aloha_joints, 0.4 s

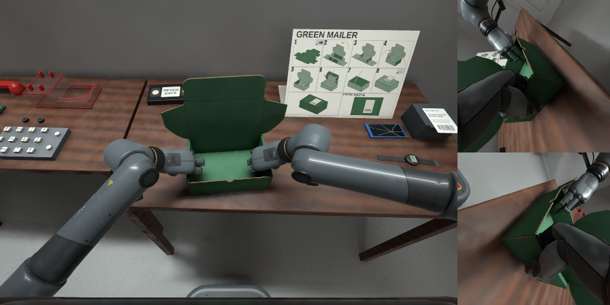R joints 36 62 -67 118 53 -37 -38, 505 -108 33, 44 -8 -90, -7 99 -12, 15, tips 16 27 123, 25 59 123, 6 58 124, -14 43 56. L joints -2 35 -26 123 43 -59 -55, 483 132 44, 43 5 -90, -13 99 0, 18, tips 17 -44 123, 27 -80 124, 6 -76 124, -13 -41 55. Torso joints 673. Base. Head 0 54. Camera 121 0 638, 58 0 -81, 0 -100 0
[-0.030, 0.618, -0.451, 2.144, 0.756, -1.037, -0.963, 0.18, 0.017, -0.044, 0.123, 0.027, -0.080, 0.124, 0.006, -0.076, 0.124, -0.013, -0.041, 0.055, 0.632, 1.080, -1.173, 2.053, 0.932, -0.644, -0.663, 0.15, 0.016, 0.027, 0.123, 0.025, 0.059, 0.123, 0.006, 0.058, 0.124, -0.014, 0.043, 0.056, 0.673, 0.000, 0.000, 0.000, 0.001, 0.949]

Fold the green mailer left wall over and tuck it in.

[-0.022, 0.615, -0.460, 2.129, 0.753, -1.044, -0.959, 0.40, 0.016, -0.024, 0.123, 0.027, -0.081, 0.124, 0.006, -0.076, 0.124, -0.013, -0.041, 0.070, 0.632, 1.084, -1.174, 2.049, 0.944, -0.641, -0.670, 0.33, 0.017, 0.023, 0.124, 0.026, 0.070, 0.124, 0.006, 0.071, 0.124, -0.013, 0.039, 0.068, 0.673, 0.000, 0.000, 0.002, -0.001, 0.950]
